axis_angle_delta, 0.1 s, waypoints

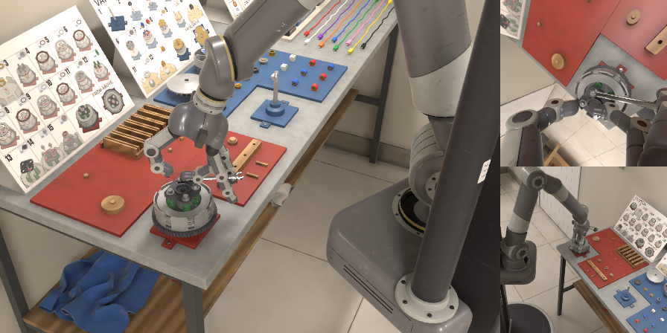R 465 293 128, 17 36 -92, -44 -80 -40, 14, tips 0 -20 158, 30 123 158, 0 18 160, -30 119 162. Base. Camera -367 689 862, 65 -45 -61, -57 -82 1

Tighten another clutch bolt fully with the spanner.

position: 0.8 -0.9 -0.5; rotation: -0.35 0.04 0.94 11.0; gripper: 1.5; thumb: 0.0 0.0 0.1; index: 0.0 0.5 -0.5; middle: 0.0 0.1 0.1; ring: 0.0 0.6 -0.6
base: -0.1 0.0 0.3
